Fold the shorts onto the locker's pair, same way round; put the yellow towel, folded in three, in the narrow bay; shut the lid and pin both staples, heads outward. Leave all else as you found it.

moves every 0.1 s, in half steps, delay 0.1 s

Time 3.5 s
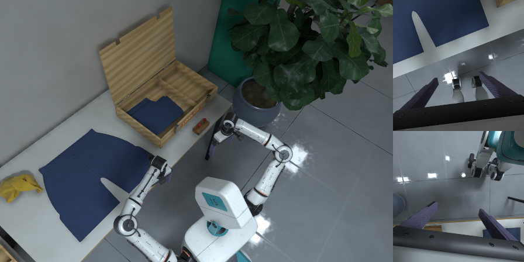C554 R580869484500600500424500436128e646817452 L497891430500600500576500564128e467835362

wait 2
R504500502500504500500
R514500505500510503500
R521500507501516504500
R527502509501524507500
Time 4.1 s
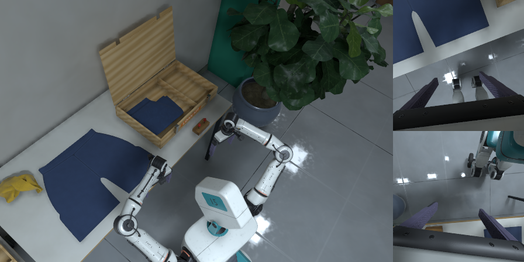C554 R582869485499600500420499440128e649818452 L497891430500600500576500564128e467835362

R533504510499530508500
R539506510497534510500e542516485
R541510511497538510500
R543514507494542512500
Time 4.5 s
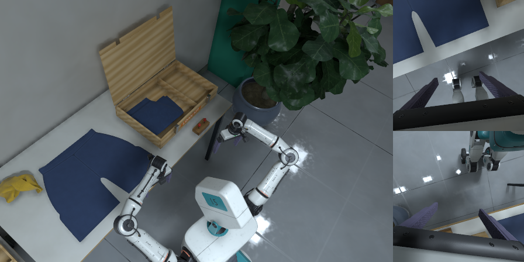C554 R589870487492600500408492461128e659823449 L497890430500600500576500564128e467835362

R542520505491544515500
R538526503488546514500e551544488
R530532499487548515500
R519538495484546515500
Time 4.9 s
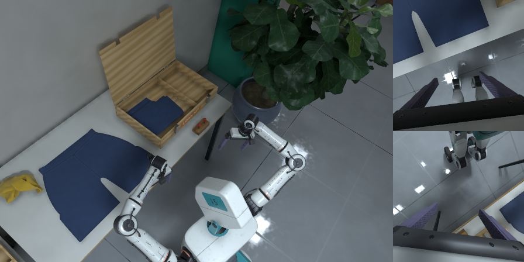C554 R598875488480598498402480496128e671834447 L497891430500600500576500564128e467835362

R508542491480544516500
R493544485477544516500
R481544479475540517500e524574511
R467544475474536515500e514582522
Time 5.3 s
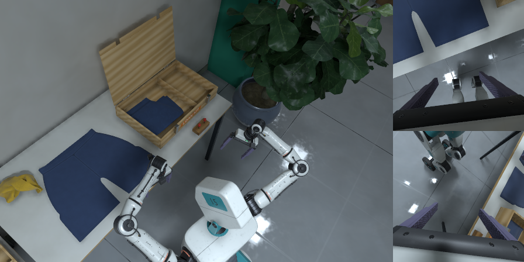C554 R599883486467594493409470529128e677845447 L497890430500600500576500564128e467835362

R454540470471530512500e502578529
R443534463472526509500e492574535
R435528457472522507500e482568539
R429520452474518505500e471558541
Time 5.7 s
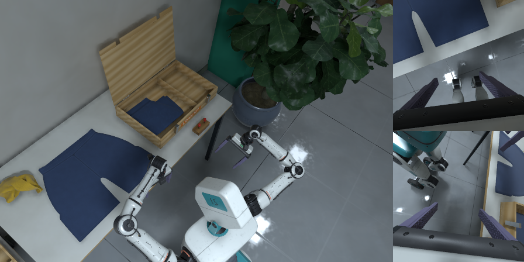C554 R587893478454587482424472558128e677866456 L497890430500600500576500564128e467835362

R428516447475514504500e464550541
R429510442477512500500e458538543 Le500500500
R433504441482508496500e452524545
R434500435485506494500e449516545
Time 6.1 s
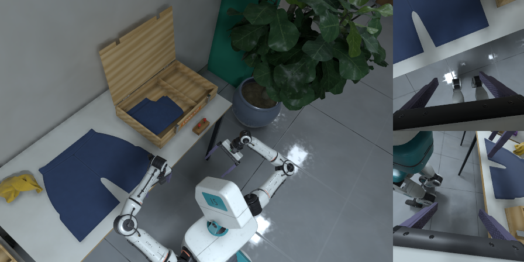C554 R574896468451583473430481569128e671874462 L497891430500600500576500564128e467835362

R442500436487506493500e451506538
R453500443489506493500e452500533
R461500447494504492500e457496529
R468502449495504491500e459488525
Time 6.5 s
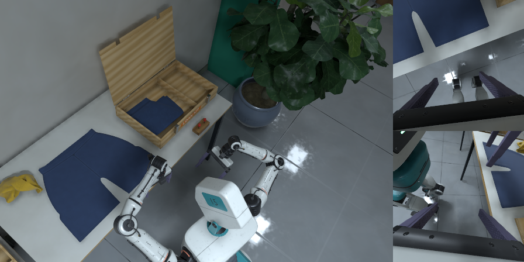C554 R561896454454583467433492574128e658876472 L497890430500600500576500564128e467835362

R475502456498504491500e460486521
R480502462499502493500e468486517
R485502468501502494500e473488514
R491502476501502494500e481488508 Le500500500
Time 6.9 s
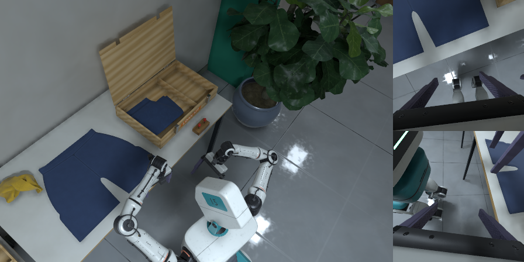C554 R555897443460585467435498576128e648872477 L497890430500600500576500564128e467835362

R495502484e488490504
R497502490499500498500e491494502
hold
R499500498
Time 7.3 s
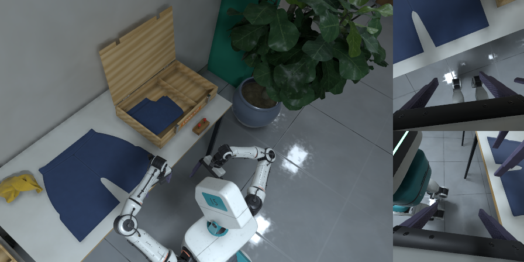C554 R554898440462587468435500576128e646871478 L497891430500600500576500565128e467835362

R500498500500500500500
R500500500
hold
B503500504
B509500515
